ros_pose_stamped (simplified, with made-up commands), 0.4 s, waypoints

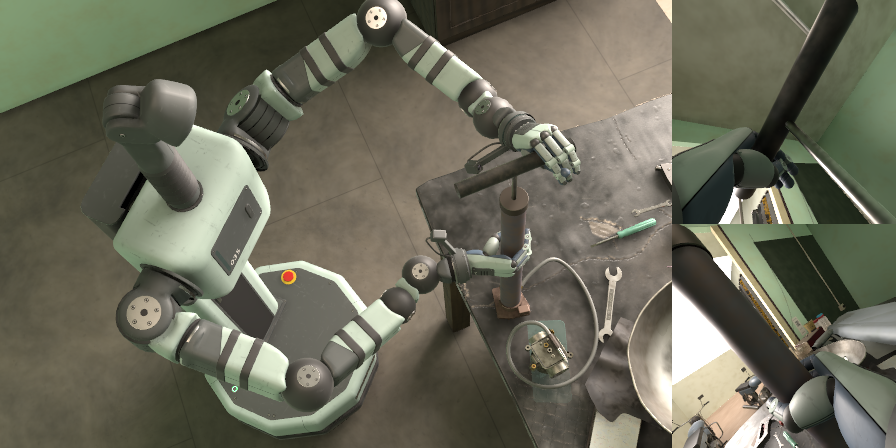R 608 205 1175, 31 95 -3, 95 -30 5, 0, tips 13 28 102, 18 44 103, 3 36 100, -10 41 100. L 654 206 1434, 84 -54 -9, -8 4 -100, 0, tips 11 -53 97, 17 -37 101, 4 -31 100, -9 -40 100. Camera 717 -360 2584, -28 30 -91, 90 41 -15
right_pose: {position: {x: 0.6076, y: 0.2052, z: 1.1747}, orientation: {x: -0.568, y: -0.438, z: -0.574, w: 0.395}}
right_gripper: {position: 0.0000}
right_thumb: {thumb_x: 0.0131, thumb_y: 0.0285, thumb_z: 0.1016}
right_index: {index_x: 0.0185, index_y: 0.0440, index_z: 0.1027}
right_middle: {middle_x: 0.0035, middle_y: 0.0358, middle_z: 0.0996}
right_ring: {ring_x: -0.0098, ring_y: 0.0412, ring_z: 0.0999}
left_pose: {position: {x: 0.6543, y: 0.2062, z: 1.4338}, orientation: {x: -0.359, y: 0.644, z: -0.595, w: 0.321}}
left_gripper: {position: 0.0000}
left_thumb: {thumb_x: 0.0108, thumb_y: -0.0531, thumb_z: 0.0967}
left_index: {index_x: 0.0167, index_y: -0.0372, index_z: 0.1013}
left_middle: {middle_x: 0.0043, middle_y: -0.0306, middle_z: 0.1002}
left_ring: {ring_x: -0.0095, ring_y: -0.0400, ring_z: 0.1000}

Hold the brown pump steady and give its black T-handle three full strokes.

right_pose: {position: {x: 0.6088, y: 0.2049, z: 1.1741}, orientation: {x: -0.571, y: -0.436, z: -0.576, w: 0.391}}
right_thumb: {thumb_x: 0.0160, thumb_y: 0.0509, thumb_z: 0.0926}
right_index: {index_x: 0.0168, index_y: 0.0331, index_z: 0.0983}
right_middle: {middle_x: 0.0041, middle_y: 0.0345, middle_z: 0.0991}
right_ring: {ring_x: -0.0094, ring_y: 0.0390, ring_z: 0.0990}
left_pose: {position: {x: 0.6562, y: 0.2058, z: 1.3636}, orientation: {x: -0.358, y: 0.643, z: -0.598, w: 0.318}}
left_thumb: {thumb_x: 0.0121, thumb_y: -0.0561, thumb_z: 0.0948}
left_index: {index_x: 0.0165, index_y: -0.0318, index_z: 0.0984}
left_middle: {middle_x: 0.0053, middle_y: -0.0266, middle_z: 0.0972}
left_ring: {ring_x: -0.0094, ring_y: -0.0398, ring_z: 0.0999}
